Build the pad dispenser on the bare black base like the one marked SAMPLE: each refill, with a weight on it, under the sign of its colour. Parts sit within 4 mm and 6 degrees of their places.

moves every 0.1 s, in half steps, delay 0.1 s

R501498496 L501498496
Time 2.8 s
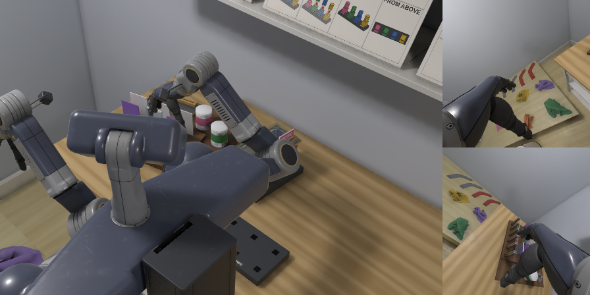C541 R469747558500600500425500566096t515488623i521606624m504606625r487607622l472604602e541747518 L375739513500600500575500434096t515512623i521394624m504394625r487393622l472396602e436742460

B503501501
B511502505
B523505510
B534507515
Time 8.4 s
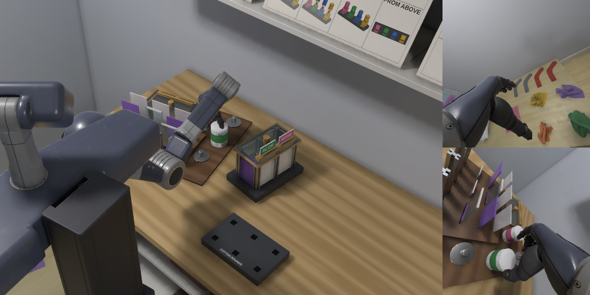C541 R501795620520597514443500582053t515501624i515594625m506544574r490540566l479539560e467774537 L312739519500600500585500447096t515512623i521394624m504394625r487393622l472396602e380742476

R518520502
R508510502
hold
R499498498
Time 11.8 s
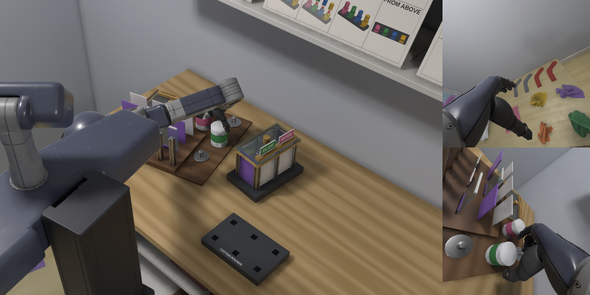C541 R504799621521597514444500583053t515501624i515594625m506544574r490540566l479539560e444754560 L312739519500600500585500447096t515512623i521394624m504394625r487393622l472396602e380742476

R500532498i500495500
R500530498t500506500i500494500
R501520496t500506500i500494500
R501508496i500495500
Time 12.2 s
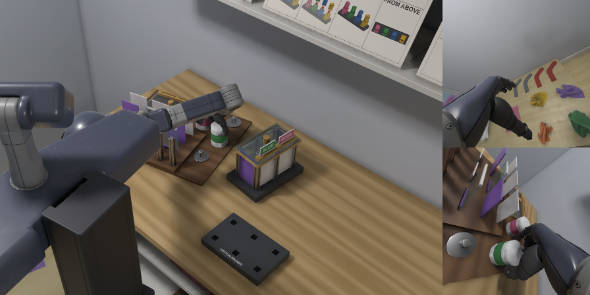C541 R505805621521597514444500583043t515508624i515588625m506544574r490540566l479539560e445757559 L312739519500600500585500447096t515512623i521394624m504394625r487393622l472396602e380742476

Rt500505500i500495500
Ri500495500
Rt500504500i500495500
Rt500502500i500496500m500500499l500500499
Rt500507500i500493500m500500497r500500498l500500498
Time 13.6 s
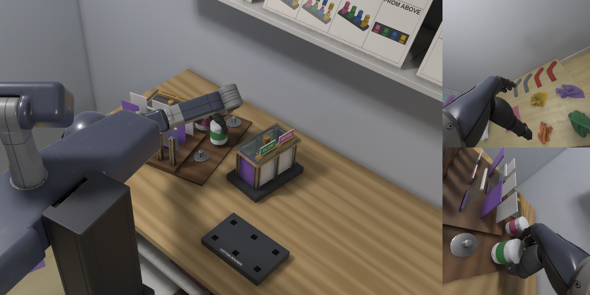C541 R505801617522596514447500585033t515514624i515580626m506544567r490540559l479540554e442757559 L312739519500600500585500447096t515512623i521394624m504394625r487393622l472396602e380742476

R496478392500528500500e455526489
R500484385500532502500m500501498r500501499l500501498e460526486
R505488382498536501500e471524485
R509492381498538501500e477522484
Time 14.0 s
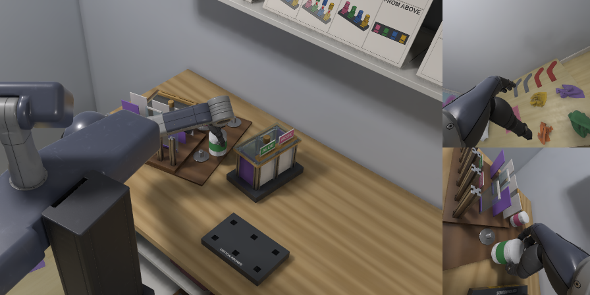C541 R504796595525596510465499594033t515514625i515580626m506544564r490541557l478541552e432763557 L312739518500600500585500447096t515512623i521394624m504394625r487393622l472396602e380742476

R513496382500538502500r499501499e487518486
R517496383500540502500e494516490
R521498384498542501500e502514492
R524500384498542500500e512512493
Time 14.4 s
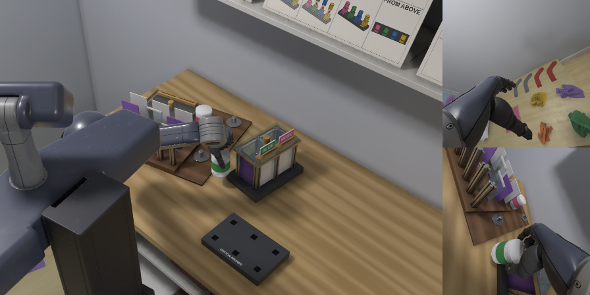C541 R506795570526596503493499600033t515514625i515580626m506545563r490542556l478542551e428767554 L312739519500600500585500447096t515512623i521394624m504394625r487393622l472396602e380742476

R528498385500542500500e522508495
R530498386500540502500e536504497
R534500387498540501500e545504495
R536500387498538500500e553504495
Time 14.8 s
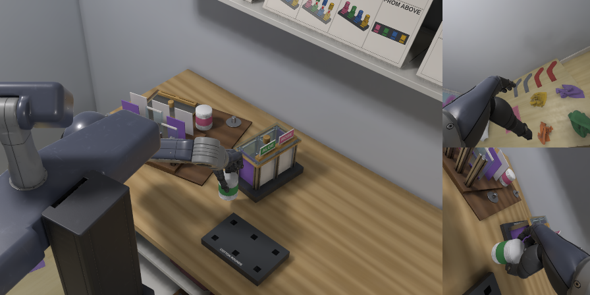C541 R512794545525597495524499597033t515514625i515580626m506545563r490542556l478542551e434769553 L312739519500600500585500447096t515512623i521394624m504394625r487393622l472396602e380742476

R538500390500538500500e562502491
R541500393500536500500e567500486
R543502393500532500500e573498479
R539504402500526500500e570500476
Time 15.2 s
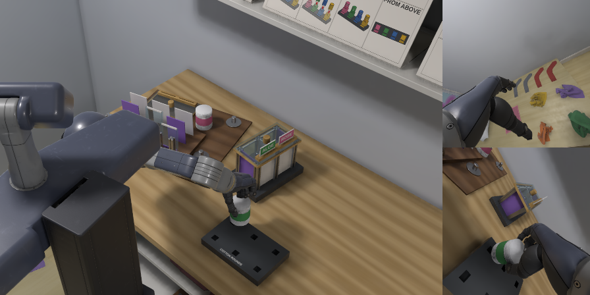C541 R521795521522597487551499586033t515514625i515580626m506545563r490542556l478542551e447769551 L312739519500600500585500447096t515512623i521394624m504394625r487393622l472396602e380742476

R535506416498520500500e560500476
R528508437498514500500
R519512455500510500500
R510516476500506500500
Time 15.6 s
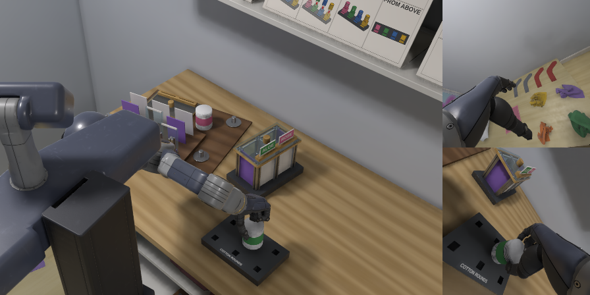C541 R528796503520597484564500577033t515514625i515580626m506545563r490542556l478542551e461769545 L312739518500600500585500447096t515512623i521394624m504394625r487393622l472396602e380742476

R503516488
R501510496
hold
hold
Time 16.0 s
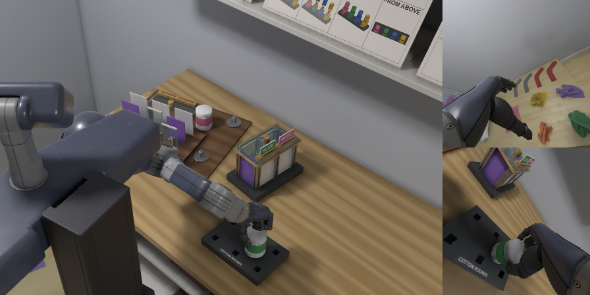C541 R529799500519597483566500575033t515514625i515580626m506545563r490542556l478542551e462770544 L312739519500600500585500447096t515512623i521394624m504394625r487393622l472396602e380742476

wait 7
R500500498
hold
hold
hold
hold
hold
R503506495500500502500
R504512493501500504500
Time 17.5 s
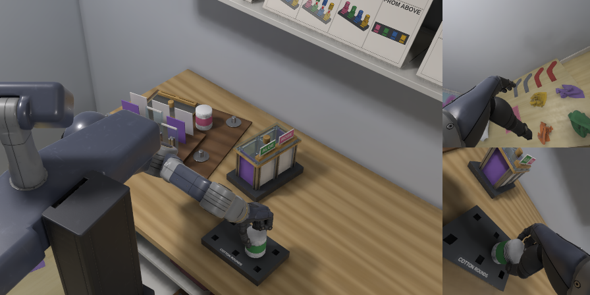C541 R529800500519597483566500575033t515514625i515580626m506545563r490542556l478542551e462770544 L312739519500600500585500447096t515512623i521394624m504394625r487393622l472396602e380742476

hold
R501502496
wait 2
R500502498t500506499i500494499
Rt500501500i500499500
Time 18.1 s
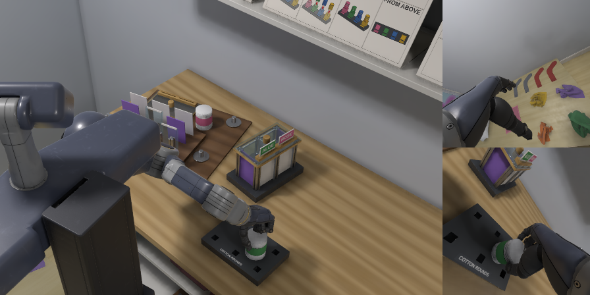C541 R530801500518597483566501575033t515514625i515580626m506545563r490542556l478542551e463770543 L312739519500600500585500447096t515512623i521394624m504394625r487393622l472396602e380742476

Rt500498500i500502500
R500496498t500497500i500503500
R500484498t500496500i500504500
R500468498t500492500i500507500m500499503r500499502l500499501
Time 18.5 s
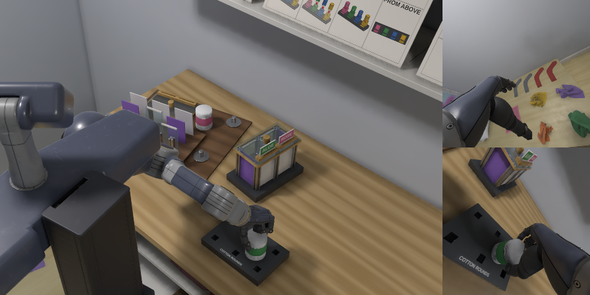C541 R530802500518597483566501575036t515512624i515582625m506545563r490542556l478542551e463770543 L312739519500600500585500447096t515512623i521394624m504394625r487393622l472396602e380742476

R499454504t500489500i500510500m500500506r500498506l501497503e514478510
R498446518m500500506r500500505l501498505e508474518
R490446547501500502500m500500506r500500503e484476531
R483454576t500499500m500499505r500500502l500500502e455480540
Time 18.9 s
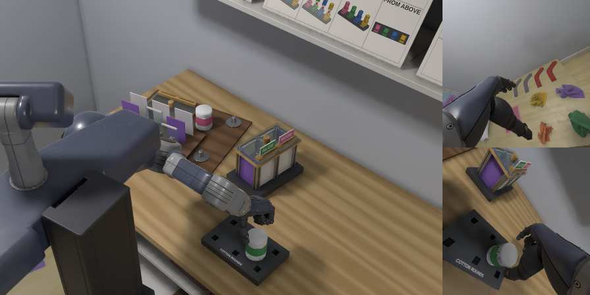C541 R529792502518597483566501575052t515502625i515592626m506544568r490541561l479539554e465767545 L312739518500600500585500447096t515512623i521394624m504394625r487393622l472396602e380742476

R480462596503500503500m500499504r500500502l500500502
R478472606503500503500r500500502
R479478610503500505500r500500502
R481480611505500505500m500500501r500500502l501500502e422482530
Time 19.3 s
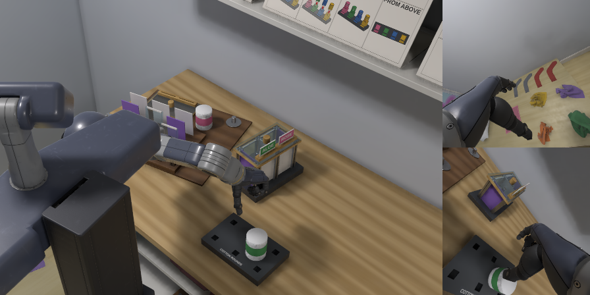C541 R525784522516598485566501575053t515500625i515593625m506543573r490541563l478539557e452763554 L312739519500600500585500447096t515512623i521394624m504394625r487393622l472396602e380742476

R481484611505500503500r500500502e426480523
R481486611505500503500
R479488610505500505500r500499501l500500501
R479488610505500505500
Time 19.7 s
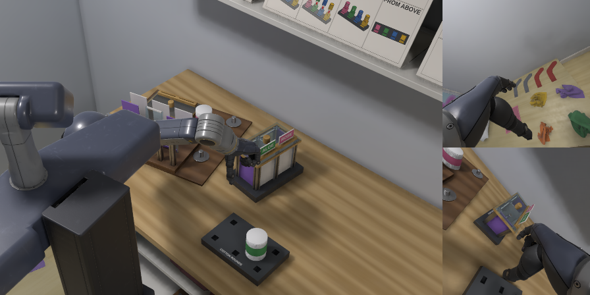C541 R520781547512598488566501575053t515500625i515593625m506543574r490541565l479539559e436760559 L312739519500600500585500447096t515512623i521394624m504394625r487393622l472396602e380742476

R481490611505500503500
R481492611505500503500e459482506
R479494610505500505500e467478508
R479496610505500503500e474482506
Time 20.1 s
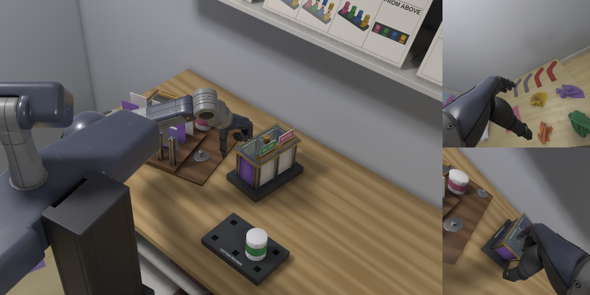C541 R515779572509599491566501575053t515500625i515593625m506543574r490540566l479539559e426756560 L312739519500600500585500447096t515512623i521394624m504394625r487393622l472396602e380742476

R477498610505500503500
R477500610505500503500
R475504609505500503500
R473508609505500503500
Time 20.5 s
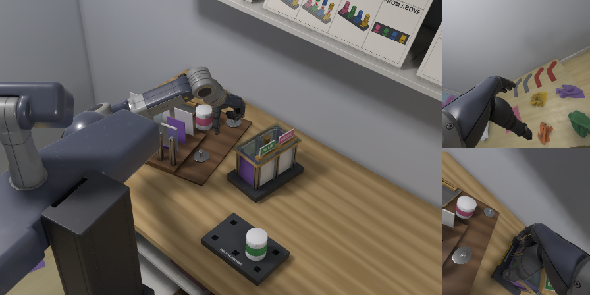C541 R510779597506600494566501575053t515500625i515593625m506543574r490540566l479539559e422752561 L312739519500600500585500447096t515512623i521394624m504394625r487393622l472396602e380742476

R471512608505500503500
R468518605505500503500e506482508
R465526601505500503500
R460534595505500503500
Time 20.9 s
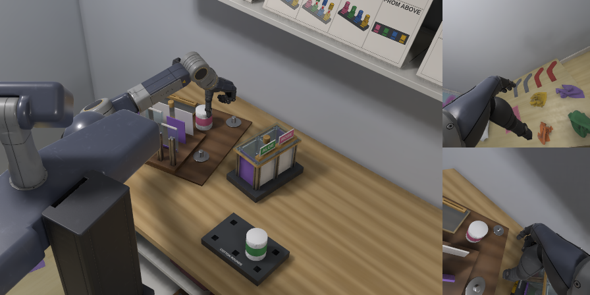C541 R504781618503600496566501575053t515500625i515593625m506543574r490540566l479539559e423749563 L312739519500600500585500447096t515512623i521394624m504394625r487393622l472396602e380742476

R462544579505500503500
R466548562
R474546537
R483540520502500500500
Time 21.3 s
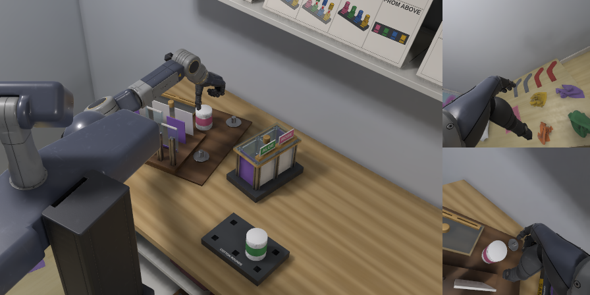C541 R495791640500600499566501575053t515500625i515593625m506543574r490540566l479539559e426749563 L312739519500600500585500447096t515512623i521394624m504394625r487393622l472396602e380742476

R492528508
R498520501502500500500
hold
R499502496
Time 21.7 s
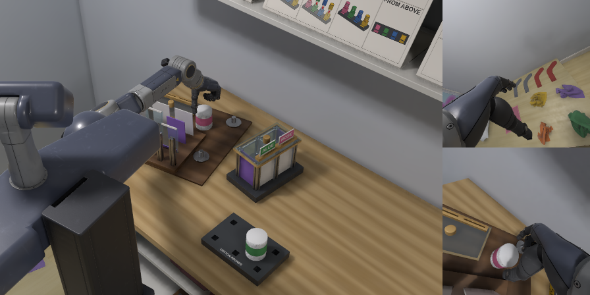C541 R492798643500600500566500575053t515500625i515593625m506543574r490540566l479539559e427752562 L312739519500600500585500447096t515512623i521394624m504394625r487393622l472396602e380742476

hold
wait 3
R501496496
hold
hold
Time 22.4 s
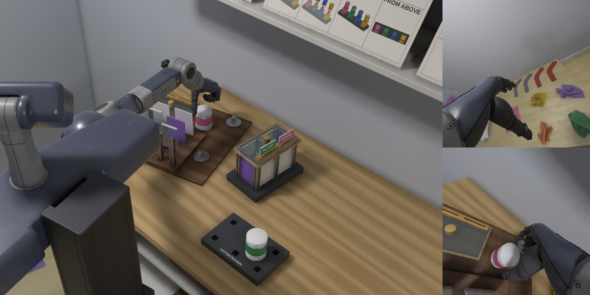C541 R492799643500600500566500575053t515500625i515593625m506543574r490540566l479539559e427752562 L312739519500600500585500447096t515512623i521394624m504394625r487393622l472396602e380742476

hold
R501508496t500504500i500495500
R501520496
R501530496t500504500
R501530496t500504500i500495500
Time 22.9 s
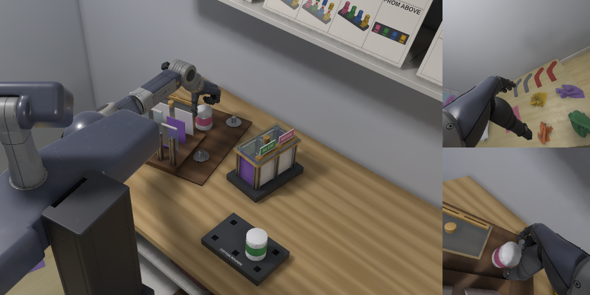C541 R492802643500600500566500575048t515504625i515589625m506543574r490540566l479539559e427753562 L312739519500600500585500447096t515512623i521394624m504394625r487393622l472396602e380742476

R501520496t500504500i500495500
R500506498t500504500i500495500
R500500498t500504500i500495500
Rt500504500i500495500
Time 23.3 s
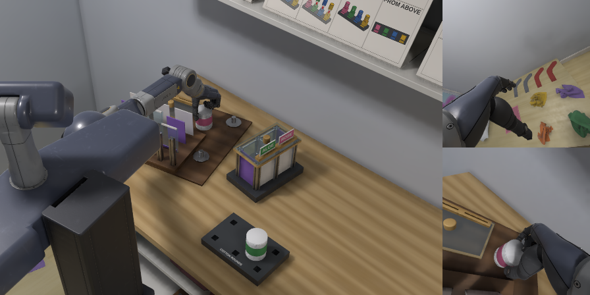C541 R492806643500600500566500575040t515508625i515584625m506543574r490540566l479539559e428755561 L312739519500600500585500447096t515512623i521394624m504394625r487393622l472396602e380742476

Ri500495500
Rt500504500i500495500
Rt500501500i500498500
Rt501505500i501494500m500500498r500500499l500500499
Rt500510499i501490499m500500497r500500497l501500497
Rt500511499i501489499m500500497
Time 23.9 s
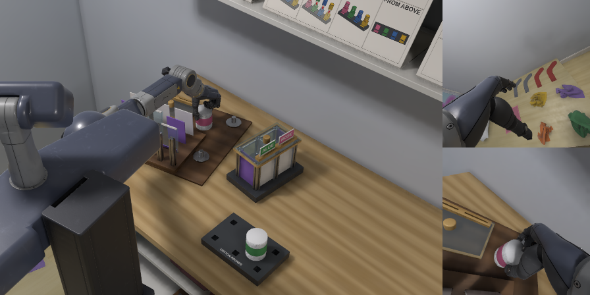C541 R492806643500600500566500575035t515511625i515579626m506543573r490540565l478539559e428755561 L312739519500600500585500447096t515512623i521394624m504394625r487393622l472396602e380742476

R499496496t500513499i501488498m500500497r500500497l501501497
R501482496t501513499i501487498m500500497r500500497l501501498
R501464494m500500497l500500498e494482507
R509444482500502500500m500500497r500500497l500500498e486478507
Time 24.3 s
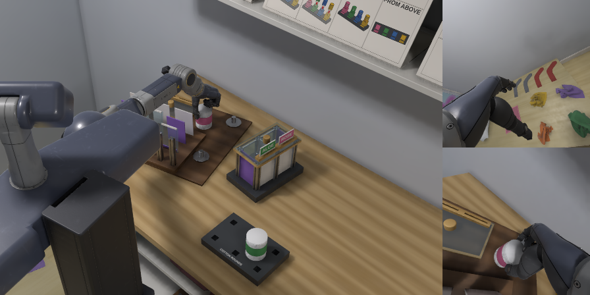C541 R492804643500600500566500575034t515512624i515577625m506543569r490540561l479540555e428755561 L312739519500600500585500447096t515512623i521394624m504394625r487393622l472396602e380742476

R515436463e482482506
R523444433500504500500m500500497r500501497l500501498e473496500
R527460408500504500500e469508492
R527480391500504500500m500500497r500501498l500501498
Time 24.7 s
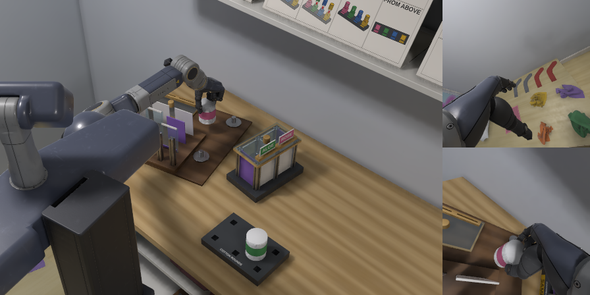C541 R496792633500600500568500574034t515512624i515577625m506543566r490540558l479540553e423752562 L312739519500600500585500447096t515512623i521394624m504394625r487393622l472396602e380742476

R522494384500506502500
R515504380500508502500
R509506381500508500500m500501499r500501499l500501499e472530479
R507508380498506500500e475528477
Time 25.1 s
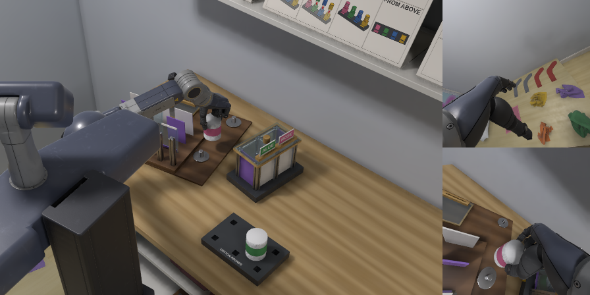C541 R500791608500600501571499570034t515512624i515577625m506543564r490541557l478541551e416757558 L312739519500600500585500447096t515512623i521394624m504394625r487393622l472396602e380742476

R505510380498506501500e483530477
R503510379498508501500t500513499m500501499r499502499e487530476
R503508379500508502500e493528480
R505506380500508500500e500526482
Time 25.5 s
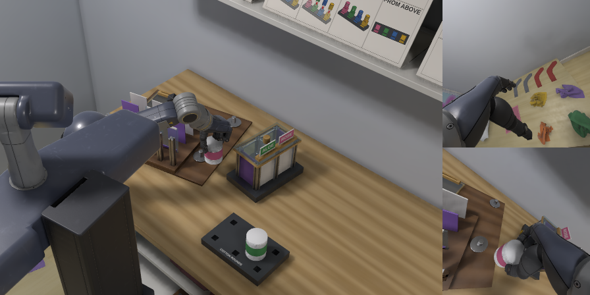C541 R501793582500600500575500566034t515512624i515577625m506545563r490543556l478542551e412764553 L312739519500600500585500447096t515512623i521394624m504394625r487393622l472396602e380742476

R507506378498508500500e508524485
R509504381498508501500
R513502382500508502500
R517502381500506500500
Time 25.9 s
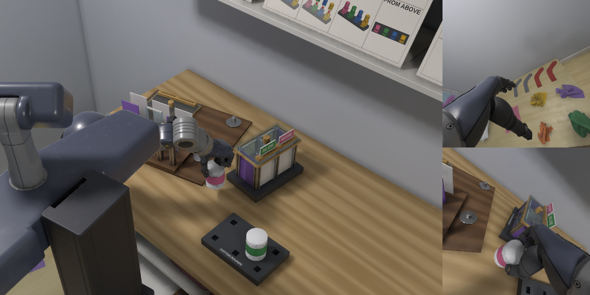C541 R503794557500600500579500562035t515512625i515577625m506545562r490543556l478542551e413769549 L312739519500600500585500447096t515512623i521394624m504394625r487393622l472396602e380742476

R523502382500506500500
R529502383500506502500e580514501
R532502388500506502500e593510498
R533502399500506500500e593510490
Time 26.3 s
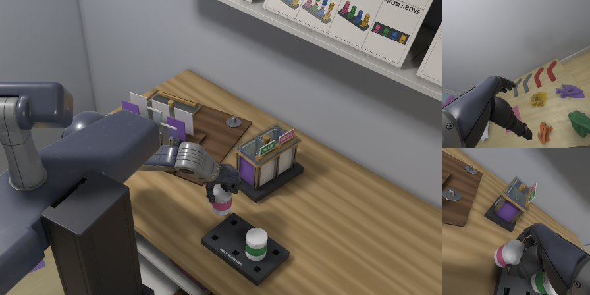C541 R508794532500600500581500558035t515512625i515577625m506545562r490543556l478542551e427774548 L312739519500600500585500447096t515512623i521394624m504394625r487393622l472396602e380742476

R534504414e585510482
R531508433500502500500e564508481
R524512452e541506483
R513516474500502500500e515506491
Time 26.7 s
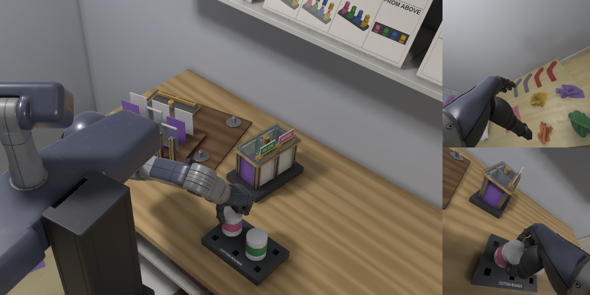C541 R515796515500600500583500556035t515512625i515577625m506545562r490543556l478542551e445776545 L312739518500600500585500447096t515512623i521394624m504394625r487393622l472396602e380741476

R505516489
R501510496
hold
hold
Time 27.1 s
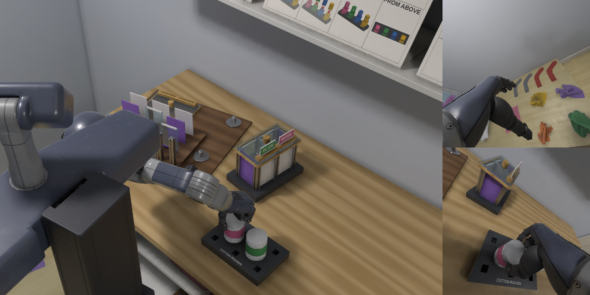C541 R516799513500600500583500556035t515512625i515577625m506545562r490543556l478542551e447777544 L312739519500600500585500447096t515512623i521394624m504394625r487393622l472396602e380742476

hold
hold
R500500498
hold
R500500498
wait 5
R502506499500500502500
R504512501
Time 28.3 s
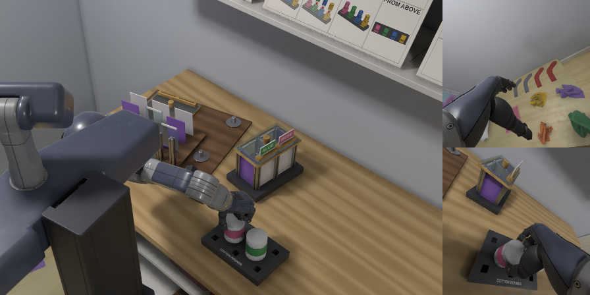C541 R516799513500600500583500556035t515512625i515577625m506545562r490543556l478542551e447777544 L312739519500600500585500447096t515512623i521394624m504394625r487393622l472396602e380742476

R502510500500500502500
hold
hold
hold
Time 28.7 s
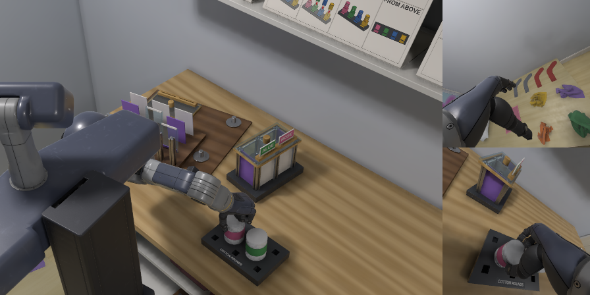C541 R516801513499600500583501556035t515512625i515578625m506545562r490543556l478542551e446777544 L312739519500600500585500447096t515512623i521394624m504394625r487393622l472396602e380742476

R501500496t501507500i501494500
Rt500501500i500499500
Rt500498500i500501500
R502498499t500497500i500502500
R500488498t500496500i500503500
R500474498t500493500i500509500m500499503r500499502l500499501
R501466496t500496500m500499506r501496504l501497503
